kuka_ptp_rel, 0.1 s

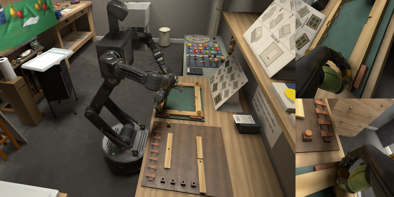R joints 87 26 -115 100 97 -99 -156, 359 -185 52, 0 -1 -100, -64 -77 1, 22, tips 15 28 124, 24 63 126, 6 67 126, -10 40 66, -21 39 59. L joints 35 67 -66 134 36 -53 35, 345 175 53, 0 1 -100, -80 60 0, 20, tips 16 -31 124, 24 -65 125, 6 -67 126, -10 -40 66, -22 -39 59. Torso joints 442. Base. Camera 470 -1186 926, -16 77 -61, 98 18 -3

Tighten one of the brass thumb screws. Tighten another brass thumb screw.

R: PTP_REL {A1 -0.29, A2 0.41, A3 0.39, A4 -0.50, A5 0.61, A6 0.32, A7 0.46}
R: GRIP(5.3)
R: SET_thumb({thumb_x 0.8, thumb_y 8.4, thumb_z -1.9})
R: SET_index({index_x -0.7, index_y -3.9, index_z -1.6})
R: SET_middle({middle_x -0.3, middle_y -4.3, middle_z -1.0})
R: SET_ring({ring_x 0.0, ring_y 0.0, ring_z -2.0})
R: SET_little({little_x 0.5, little_y 0.1, little_z -1.4})
L: PTP_REL {A1 0.47, A2 0.30, A3 -0.32, A4 -0.46, A5 1.59, A6 1.05, A7 -2.29}
L: GRIP(4.0)
L: SET_thumb({thumb_x 0.4, thumb_y -2.9, thumb_z -1.7})
L: SET_index({index_x 0.1, index_y 1.0, index_z -0.3})
L: SET_middle({middle_x 0.0, middle_y 2.0, middle_z -1.6})
